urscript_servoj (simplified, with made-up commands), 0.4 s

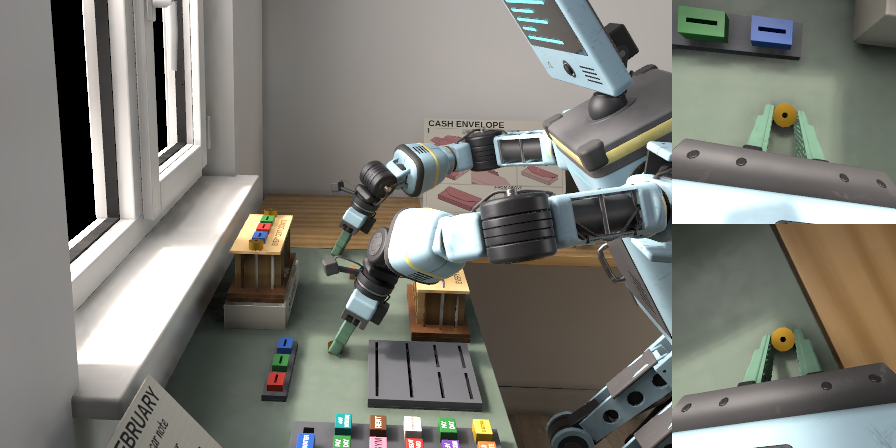R joints 103 55 -83 87 -122 64 53, 644 -389 15, 44 -11 -89, -23 -97 0, 27. L joints 123 36 -113 96 -117 54 65, 620 175 16, 44 -7 -89, -15 -99 0, 27. Torso joints 346. Base. Camera 572 1526 634, 4 -96 -28, -100 -5 2
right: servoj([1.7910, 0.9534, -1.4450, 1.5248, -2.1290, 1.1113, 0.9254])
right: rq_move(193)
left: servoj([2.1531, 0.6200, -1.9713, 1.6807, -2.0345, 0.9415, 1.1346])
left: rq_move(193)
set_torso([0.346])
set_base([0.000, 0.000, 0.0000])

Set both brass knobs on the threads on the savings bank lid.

right: servoj([1.8358, 0.9854, -1.4211, 1.5811, -2.0799, 1.1593, 0.8613])
right: rq_move(255)
left: servoj([2.2141, 0.6490, -1.9528, 1.7282, -1.9696, 0.9725, 1.0707])
left: rq_move(255)
set_base([0.000, 0.000, -0.0001])
